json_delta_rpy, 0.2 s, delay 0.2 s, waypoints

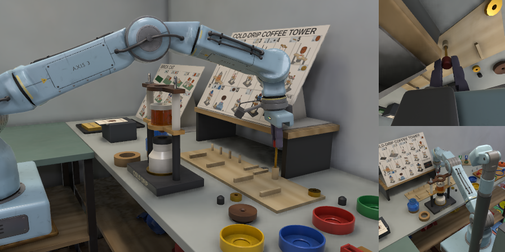R 749 -185 914, 10 -4 -99, -40 -92 0, 17. Camera 115 -840 1146, 48 85 -21, 87 -49 0

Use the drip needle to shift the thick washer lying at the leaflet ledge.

{"arm": {"position": {"x": 0.0, "y": 0.0, "z": -10.0}, "rotation": {"roll": -0.3, "pitch": -0.5, "yaw": 0.0}, "grip": 0.14}}
